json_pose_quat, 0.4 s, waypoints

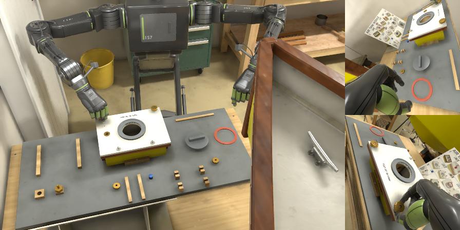R 484 -264 131, 0 0 -100, 67 74 0, 9, tips 14 30 124, 15 63 125, 7 43 69, -10 40 61, -21 39 55. L 497 295 191, 1 0 -100, -68 73 -1, 22, tips 15 -21 124, 15 -73 125, 7 -43 74, -10 -40 66, -21 -39 60. Base. Camera 1475 -74 1095, -71 7 -70, 10 100 1
{"right": {"position": [0.484, -0.264, 0.131], "rotation": [0.001, -0.357, -0.934, 0.002], "gripper": 0.009, "thumb": [0.014, 0.030, 0.124], "index": [0.015, 0.063, 0.125], "middle": [0.007, 0.043, 0.069], "ring": [-0.010, 0.040, 0.061], "little": [-0.021, 0.039, 0.055]}, "left": {"position": [0.497, 0.295, 0.191], "rotation": [0.003, -0.368, 0.930, -0.003], "gripper": 0.022, "thumb": [0.015, -0.021, 0.124], "index": [0.015, -0.073, 0.125], "middle": [0.007, -0.043, 0.074], "ring": [-0.010, -0.040, 0.066], "little": [-0.021, -0.039, 0.060]}, "base": [0.000, 0.000, 0.000]}

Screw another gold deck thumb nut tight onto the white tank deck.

{"right": {"position": [0.483, -0.264, 0.131], "rotation": [0.004, -0.634, -0.773, 0.001], "gripper": 0.000, "thumb": [0.016, 0.040, 0.121], "index": [0.017, 0.051, 0.122], "middle": [0.007, 0.043, 0.064], "ring": [-0.010, 0.041, 0.058], "little": [-0.021, 0.040, 0.052]}, "left": {"thumb": [0.015, -0.020, 0.124], "ring": [-0.010, -0.041, 0.065]}}
